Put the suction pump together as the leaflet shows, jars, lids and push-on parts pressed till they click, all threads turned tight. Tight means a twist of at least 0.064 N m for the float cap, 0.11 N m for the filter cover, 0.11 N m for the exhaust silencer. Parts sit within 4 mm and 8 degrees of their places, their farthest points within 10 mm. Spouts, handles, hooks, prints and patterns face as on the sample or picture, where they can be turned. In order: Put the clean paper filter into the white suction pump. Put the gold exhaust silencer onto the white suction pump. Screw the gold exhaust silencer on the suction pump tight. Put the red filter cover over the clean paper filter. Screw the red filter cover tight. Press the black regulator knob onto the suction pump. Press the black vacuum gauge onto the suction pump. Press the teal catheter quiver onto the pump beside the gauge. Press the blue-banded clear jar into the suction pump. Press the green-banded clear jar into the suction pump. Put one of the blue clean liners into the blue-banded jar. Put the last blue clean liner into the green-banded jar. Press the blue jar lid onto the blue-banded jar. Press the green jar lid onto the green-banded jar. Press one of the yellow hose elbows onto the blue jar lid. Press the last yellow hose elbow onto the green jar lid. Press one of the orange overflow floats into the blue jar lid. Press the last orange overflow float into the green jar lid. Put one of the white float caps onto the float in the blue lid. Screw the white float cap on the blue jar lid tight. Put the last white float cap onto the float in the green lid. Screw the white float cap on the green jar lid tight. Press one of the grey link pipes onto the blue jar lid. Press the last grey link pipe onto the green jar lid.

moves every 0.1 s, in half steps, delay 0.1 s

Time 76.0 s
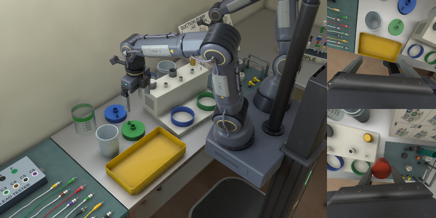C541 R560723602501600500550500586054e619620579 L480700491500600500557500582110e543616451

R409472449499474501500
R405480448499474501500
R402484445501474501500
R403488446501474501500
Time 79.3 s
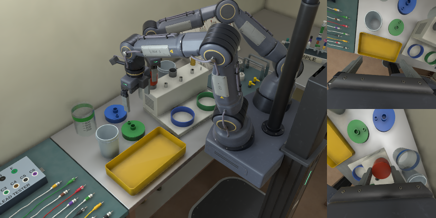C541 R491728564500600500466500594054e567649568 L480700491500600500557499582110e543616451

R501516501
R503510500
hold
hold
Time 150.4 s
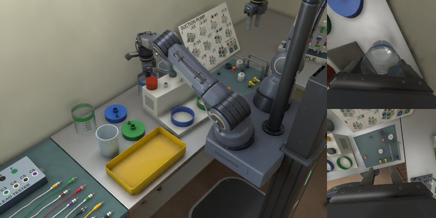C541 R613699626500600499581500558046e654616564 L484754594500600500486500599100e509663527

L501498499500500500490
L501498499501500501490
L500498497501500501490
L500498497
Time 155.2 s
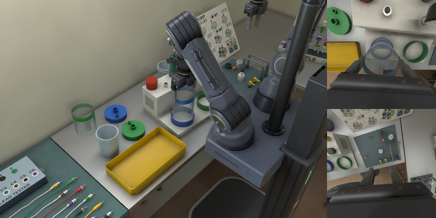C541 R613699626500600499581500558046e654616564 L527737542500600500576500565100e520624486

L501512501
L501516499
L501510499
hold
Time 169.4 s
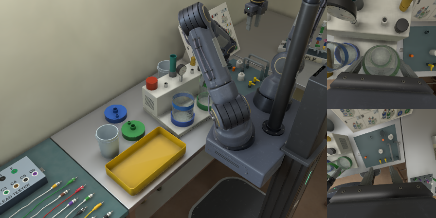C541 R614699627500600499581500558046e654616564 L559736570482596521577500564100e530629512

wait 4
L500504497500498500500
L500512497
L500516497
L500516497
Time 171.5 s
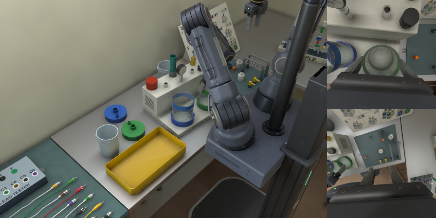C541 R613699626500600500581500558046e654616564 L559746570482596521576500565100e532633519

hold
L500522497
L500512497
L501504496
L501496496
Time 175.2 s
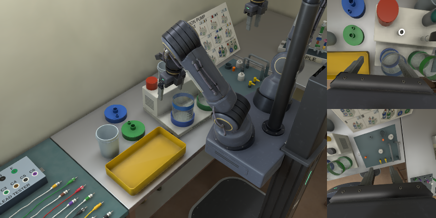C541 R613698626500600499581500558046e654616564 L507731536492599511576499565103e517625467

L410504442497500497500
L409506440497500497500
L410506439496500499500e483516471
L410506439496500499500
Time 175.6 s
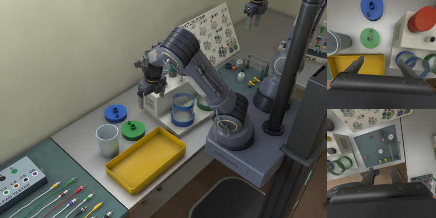C541 R613698626500600499581500558046e654616564 L487732524494599508576499565103e515627461

L407506439497500497500
L410508442497500497500
L410508439496500499500
L413510441494500498500
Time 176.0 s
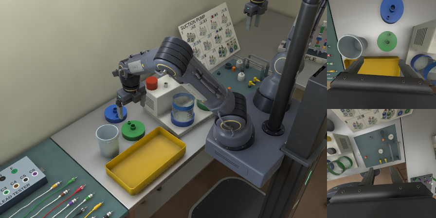C541 R613698626500600499581500558046e654616564 L466734511496600506576499565103e509632457

L419510444494500498500
L431512452494498495500
L444512461494498495500
L469518478496500499500
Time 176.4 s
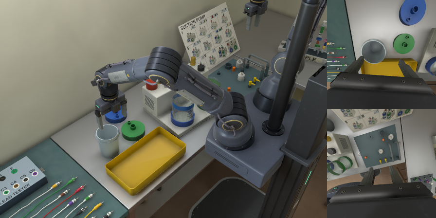C541 R613698626500600500581500558046e654616564 L449737499500600501575499566103e502639456

L487524488
L497528495e484520497
L501528499500500500500
L503518500
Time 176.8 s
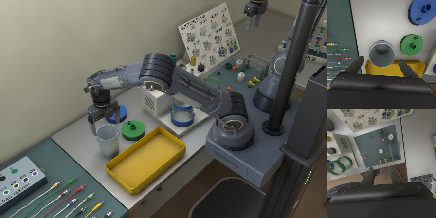C541 R613698626500600500581500558046e654616564 L446742497500600500576500565103e499643456

hold
hold
hold
hold
L503498500
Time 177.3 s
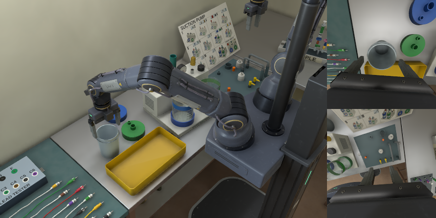C541 R613698626500600500581500558046e654616564 L446744497500600500576500565103e498644456

L504498501
hold
hold
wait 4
L500512500
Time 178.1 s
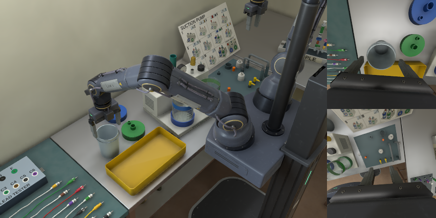C541 R613698626500600500581500558046e654616564 L446744497500600500576500565103e498643456

L499524501
L499526501
L500522500
L503512500
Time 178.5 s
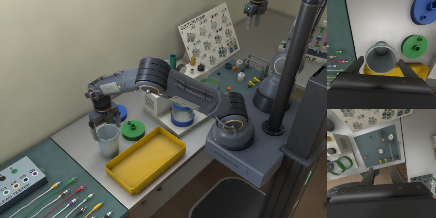C541 R613698626500600500581500558046e654616564 L446749498500600500576500565103e496646457

hold
hold
L501498499500500500497
L501498499500500500496
hold
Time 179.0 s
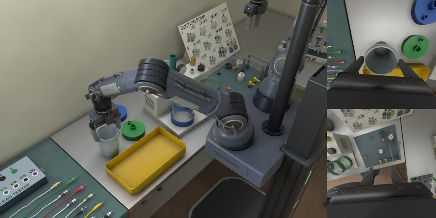C541 R613698626500600500581500558046e654616564 L446750498500600500576500565103e496646457

L503498500500500500497
hold
L501500499500500500497
hold
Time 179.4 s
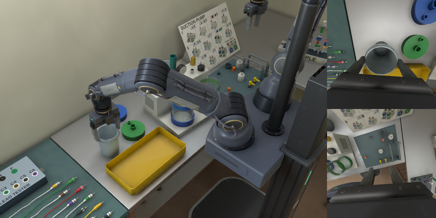C541 R613698626500600500581500558046e654616564 L446750498500600500576500565092e496646457

L501498499500500500497
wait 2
L503498500500500500496
L503498500500500500509
hold
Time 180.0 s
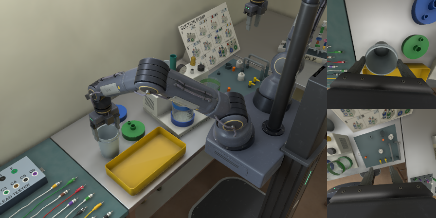C541 R613698626500600500581500558046e654616564 L446750498501600500576500565091e496646457

hold
hold
hold
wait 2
L501480499
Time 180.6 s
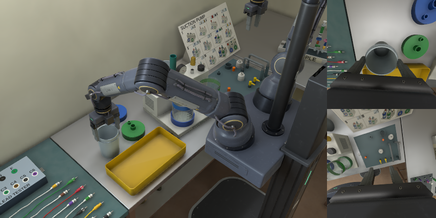C541 R613698626500600500581500558046e654616564 L446750498501600500576500565092e496646457

L501460499
L504432501
L510412504
L522400511
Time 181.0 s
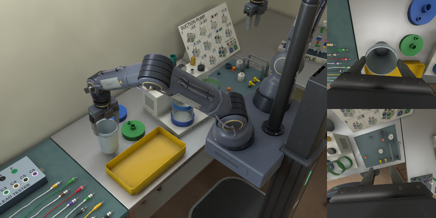C541 R613698626500600500581500558046e654616564 L447737498500600500576500565092e501640456

L538400520
L558410531
L573424538
L585438543
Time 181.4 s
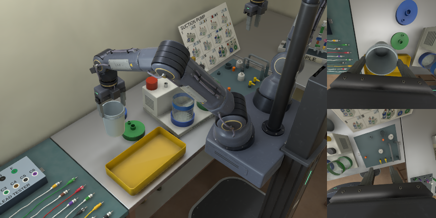C541 R613698626500600500581500558046e654616564 L458717504500600500576500565092e513629456

L591450548500502500500
L594460548e541474496
L595466550
L595472550
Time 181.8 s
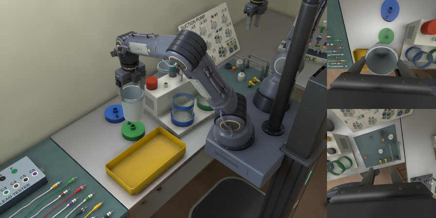C541 R613698626500600500581500558046e654616564 L478708515500600500576501565092e522623456

L600476554
L599480554
L597484551
L598488552
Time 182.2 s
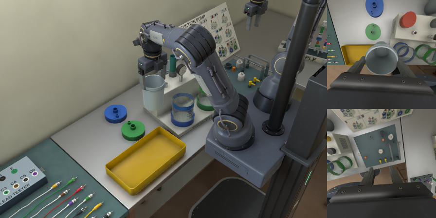C541 R613699626500600500581500558046e654616564 L500704527500600500576500565092e527620458

L599492551
L595496550
L588500546
L572506537
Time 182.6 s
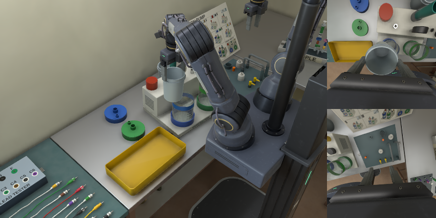C541 R613699626500600500581500558046e654616564 L520703538500600499576500565092e525620464

L551510524e483508525
L528516511
L509520502
L503512500
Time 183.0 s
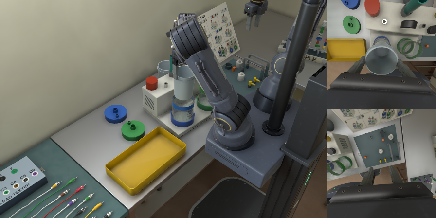C541 R613699626500600500581500558046e654616564 L527707542500600500576500565092e522622468

L501504499
hold
hold
L500498497500502500500
hold
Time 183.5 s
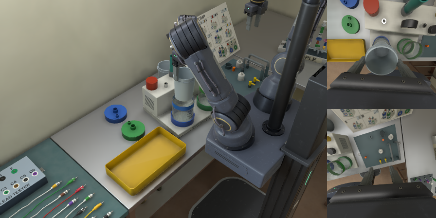C541 R613699626500600500581500558046e654616564 L527707542500600500577500564092e522622469

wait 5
L500500497
hold
hold
hold
L500518497
L500540497
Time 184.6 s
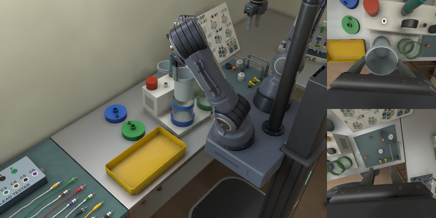C541 R613699626500600500581500558046e654616564 L527709542500600500577500564092e522622469

L500562497
L501574499
L503578497
L503574497
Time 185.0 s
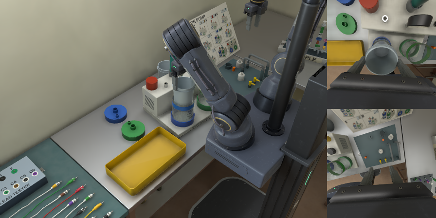C541 R613699626500600500581500558046e654616564 L527725542500600499577500564092e516626476

L500556497
L500544497e477518523
L503532497
L503526497
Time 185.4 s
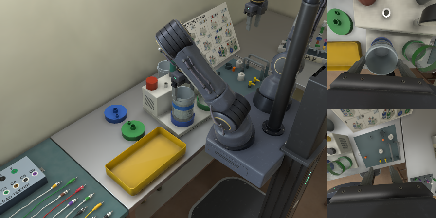C541 R613698626500600500581500558046e654616564 L527735541500600500577500564092e511629481

L501512499
L501502499
hold
hold
L500500497500500500511
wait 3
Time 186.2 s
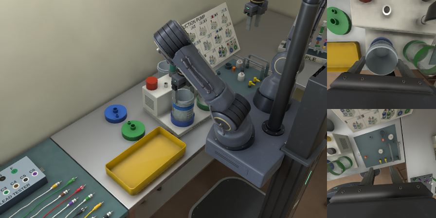C541 R613699626500600499581500558046e654616564 L527737541500600500577500564092e511630482

hold
hold
hold
hold
R484504497501498501540 L501480499
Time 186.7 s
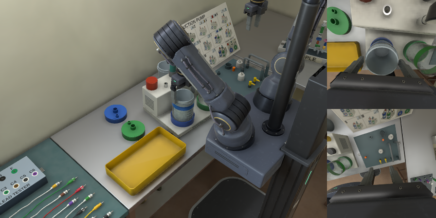C541 R613699626500600499581500558046e654616564 L527737541500600500577500564103e511630482

R464512495501498501540 L501464499
R440520492500498500540 L500466497501498501500
R417530491500496500540 L496472496500496500500
R406534491500496500540 L485472484500494500500
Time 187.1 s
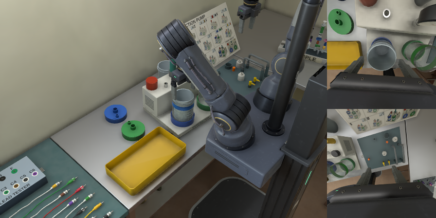C541 R601703625500600500580500560075e647616569 L526731541500600500576500565103e514627478

R400534492500498500528 L473466468500490500500
R399534490 L457458446500488500500
R400536489501498501500 L442454433500490500500
R397536489 L436452424500490500500
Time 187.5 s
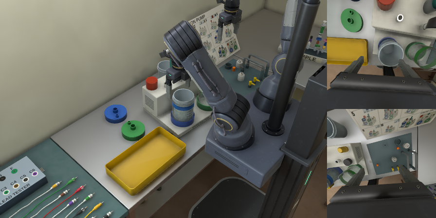C541 R578711624500600500579500561103e632618578 L517722531500600500571500571103e522622464

R400536492500498500500 L435454426500492500500
R400536492 L435456426500492500500
R400536492501498501500 L435456426500492500500
R399538490 L433456425499494501500
